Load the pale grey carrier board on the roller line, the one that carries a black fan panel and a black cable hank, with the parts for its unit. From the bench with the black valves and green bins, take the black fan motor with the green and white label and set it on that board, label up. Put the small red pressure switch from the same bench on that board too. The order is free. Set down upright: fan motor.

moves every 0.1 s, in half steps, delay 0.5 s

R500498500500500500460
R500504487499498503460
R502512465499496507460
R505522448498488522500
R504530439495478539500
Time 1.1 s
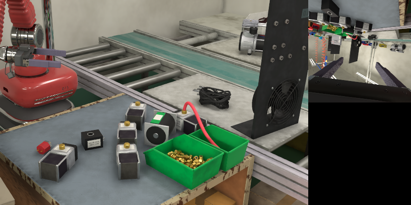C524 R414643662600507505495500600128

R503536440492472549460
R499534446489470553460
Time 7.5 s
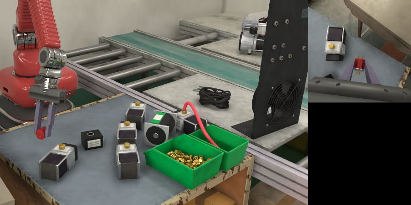C524 R405689598487594468407500538036

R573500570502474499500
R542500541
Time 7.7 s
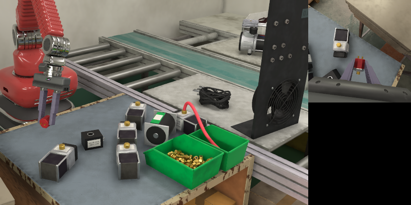C524 R409683602488594468407500536036

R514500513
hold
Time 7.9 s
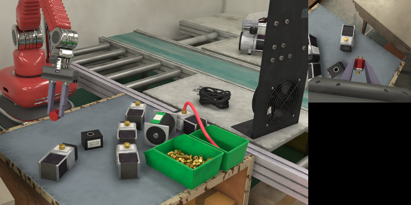C524 R417679609489594466405500530032

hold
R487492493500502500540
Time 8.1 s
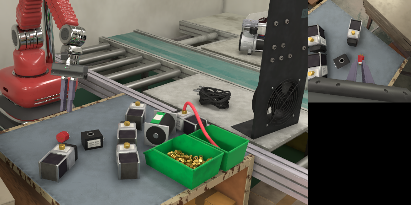C524 R425679618492594466402500522011

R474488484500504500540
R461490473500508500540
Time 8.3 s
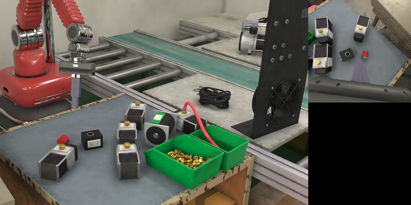C524 R430679623495594466401500515000

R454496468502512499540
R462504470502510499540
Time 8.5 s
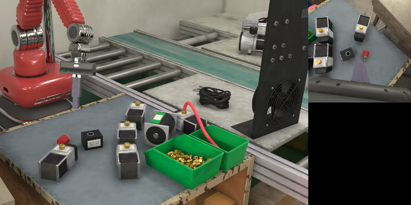C524 R431679623495594466401500515000

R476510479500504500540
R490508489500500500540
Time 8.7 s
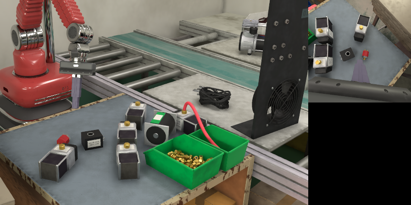C524 R430679622495594466401500516000

hold
hold
